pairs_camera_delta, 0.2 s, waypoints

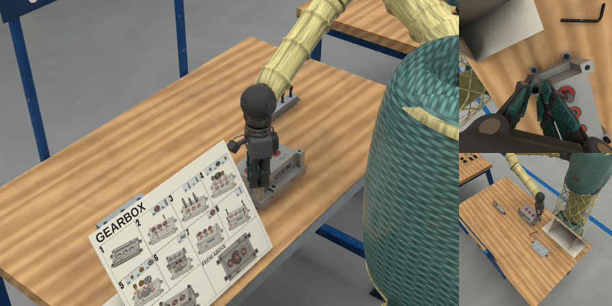R 74 64 1815, 2 80 60, -18 -59 79, 17. Base. Camera 1242, -2 -80 -60

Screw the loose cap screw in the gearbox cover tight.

position x=+1 y=+0 z=+0 rotation rx=-0.4 ry=-13.2 rz=-9.9 grip=-17 | base forward=+0 left=+0 turn_left=+0.0
